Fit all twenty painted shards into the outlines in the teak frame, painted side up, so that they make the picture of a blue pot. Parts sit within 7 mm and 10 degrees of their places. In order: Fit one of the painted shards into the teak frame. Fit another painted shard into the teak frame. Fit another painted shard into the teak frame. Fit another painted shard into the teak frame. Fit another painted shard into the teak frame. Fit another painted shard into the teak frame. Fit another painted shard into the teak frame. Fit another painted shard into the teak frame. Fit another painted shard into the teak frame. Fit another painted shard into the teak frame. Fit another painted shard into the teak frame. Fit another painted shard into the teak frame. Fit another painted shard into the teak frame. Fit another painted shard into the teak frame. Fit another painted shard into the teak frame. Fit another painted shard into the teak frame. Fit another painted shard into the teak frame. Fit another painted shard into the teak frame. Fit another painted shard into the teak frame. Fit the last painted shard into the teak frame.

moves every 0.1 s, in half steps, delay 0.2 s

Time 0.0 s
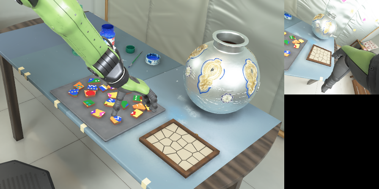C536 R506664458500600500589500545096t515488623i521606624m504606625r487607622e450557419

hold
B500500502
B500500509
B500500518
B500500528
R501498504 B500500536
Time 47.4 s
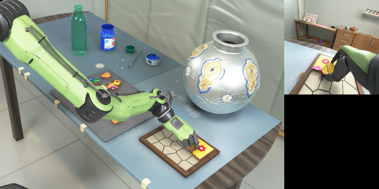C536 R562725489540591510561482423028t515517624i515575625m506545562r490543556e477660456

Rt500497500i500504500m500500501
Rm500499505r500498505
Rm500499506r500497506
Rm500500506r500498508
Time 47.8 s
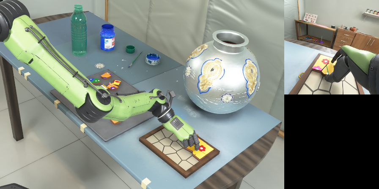C536 R562725489540591510561482423033t515514624i515579625m506545564r490542557e477660456

Rm500500506r500499506
R501500501m500499505
Rm500499504
hold
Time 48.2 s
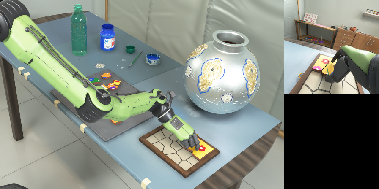C536 R562725489540591510561482423033t515514624i515579625m506544571r490540565e477660456

hold
R497498503
R496496504r500500501
R496496504
R496494504
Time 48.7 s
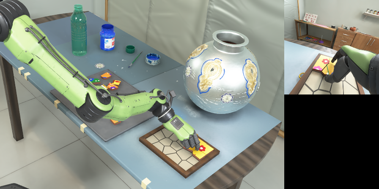C536 R562725490540591510561482423033t515514624i515579625m506544574r490540565e477660456

R497484503499500499500
R493474507496500499500t500503500i500497500
R472464525484504507500t501505500i501495500r500500499
R445458544476506521500t500503500i500498500r500501500
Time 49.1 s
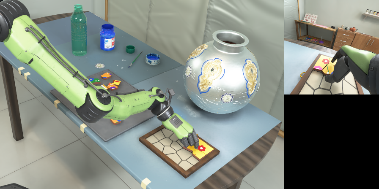C536 R561723491540591509561481423033t515514624i515579625m506544574r490540566e477660456

R425472558473504535500t501504500i501496500r500500499
R418490562474502545500t500499500i500501500r500500501
R415508565479498552500t500499500
R419520561483494554500
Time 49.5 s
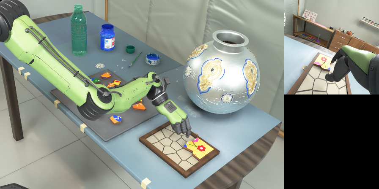C536 R551716498528596495562478425027t515517624i515576625m506544574r490540566e477662461

R435522548487492547500
R453518535491492534500r500500499
R476510518497494517500
R492504506
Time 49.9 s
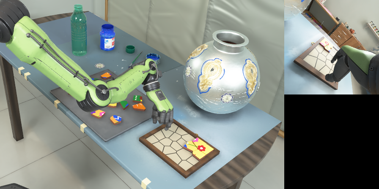C536 R532720510490598481571494430028t515517624i515577625m506544574r490540567e473668479

hold
hold
B500500501
B500500508
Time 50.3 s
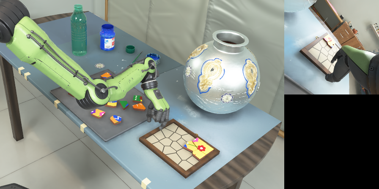C536 R529720511486597480573496431028t515517624i515577625m506544574r490540566e473668479

B500500520
B500500535
R499498504 B500500549
B500500560
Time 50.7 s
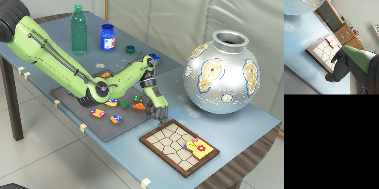C536 R528721517486597479575496434028t515517624i515577625m506544574r490540566e473668482

B500500567
B500500572
B500500575
R499500501 B500500575
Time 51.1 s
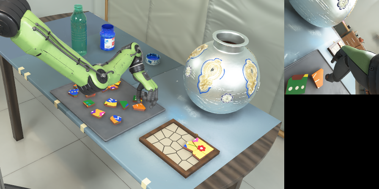C536 R517720546490597477586497449028t515517624i515577625m506544574r490540566e470668500

B500500571
B500500565
B500500555
R501500499 B500500543
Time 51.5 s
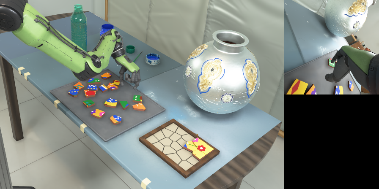C536 R498720577495597476595497468028t515517624i515577625m506544574r490540566e462668522

B500500529
R501500499 B500500515
R501500499
hold
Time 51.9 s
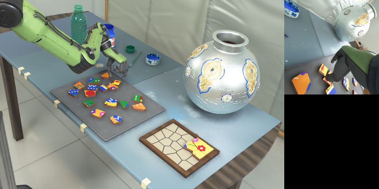C536 R485720591498597475598496480028t515517624i515577625m506544574r490540566e455668534

hold
hold
R500504500
R500522500501500501500
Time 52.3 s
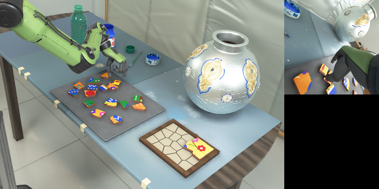C536 R485720591499597475598496480028t515517624i515577625m506544574r490540566e454668534

R500538503503500503500t500503500i500497500
R500536503503500503500t500505499i500496499
R501522501501500501500t500503500i500497500
R500512500t500510500i500490500
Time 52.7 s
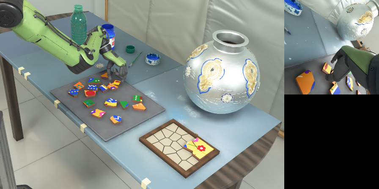C536 R485727592497597477598498480025t515519624i515574625m506544574r490540566e453669535

Rt500502500i500498500
R499502501500500500500t501507499i501493499m500500498r500500498
Rt501511497i502489497m500500497r500500497
R500500500t501512497i501488497m500500497r500500497
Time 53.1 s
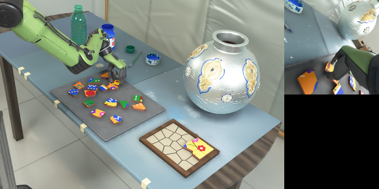C536 R485728592496597477598499480018t515523624i515570625m506544574r490540566e452669535

Rm500500497r500500497
Rt501511498m500500497r500500497
R500494500i502489498m500500497r500500497
R500490500m500500497r500500497
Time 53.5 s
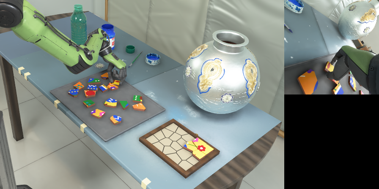C536 R485728592496597477598499480016t515525624i515568625m507544570r490540562e452669535

R500482500499500499500t501512497i502488497m500500497r500501497
R499474499
R499466499497500497500i501487497m500500497r500501498
R500464500
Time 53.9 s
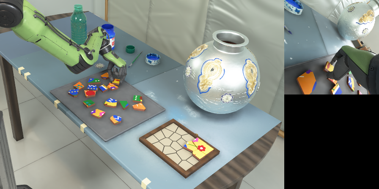C536 R485726592497597476598498480015t515525624i516568625m507544566r490541558e453669535

R499476501499500499500
Rm500501499r500501499
Rt500507499i500494499
R500500500t500504500m500501499r499502499
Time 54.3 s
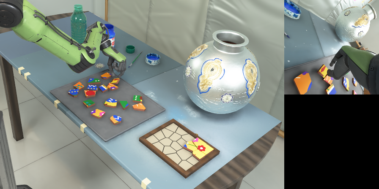C536 R485720592498597475598497480000t516536621i517557623m507544563r490542556e454668535

Rt499492503i499507503m500499511r500498510
Rt499491503i499509503
Ri499508502
Rt499492501i499508501
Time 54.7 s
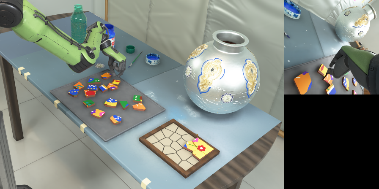C536 R485720592498597475598497480001t516535623i516559624m507543568r490541561e454668535

R499506501t500487500i499513500
R499510501503502500500t500488500
R499512501
R499512501i500503500
